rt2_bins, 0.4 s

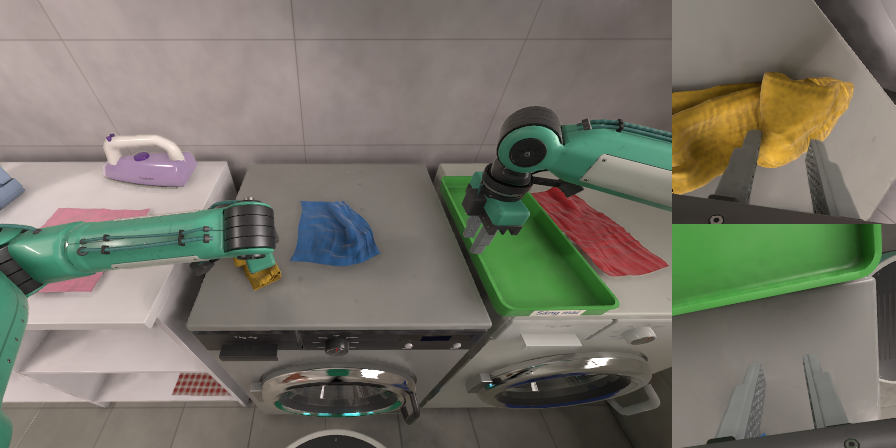R 484 -266 119, 0 0 -100, -100 0 0, 30. L 524 178 46, 52 24 -82, 73 37 57, 36. Base. Head 0 45. Camera 136 -1 511, 71 0 -71, 0 -100 0

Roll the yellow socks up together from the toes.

0 128 128 128 128 128 128 184 121 125 140 102 181 124 149 128 128 128 128 128
